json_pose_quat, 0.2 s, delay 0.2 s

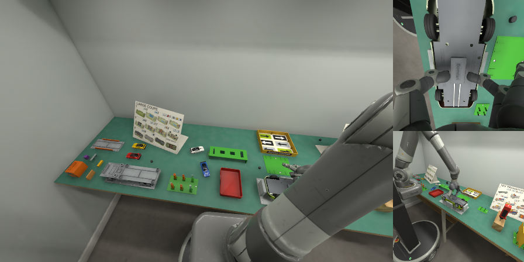R 339 -347 106, 3 -1 -100, 100 -7 3, 34, tips 0 -29 158, 30 124 157, 0 28 161, -30 124 157. Base. Camera 21 163 812, 70 5 -71, 8 -100 0
{"arm": {"position": [0.339, -0.347, 0.106], "rotation": [0.013, 0.731, 0.682, 0.009], "gripper": 0.034, "thumb": [0.000, -0.029, 0.158], "index": [0.030, 0.124, 0.157], "middle": [0.000, 0.028, 0.161], "ring": [-0.030, 0.124, 0.157]}, "base": [0.000, 0.000, 0.000]}

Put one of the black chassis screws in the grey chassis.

{"arm": {"position": [0.339, -0.347, 0.114], "thumb": [0.000, -0.030, 0.158], "index": [0.030, 0.125, 0.157]}}
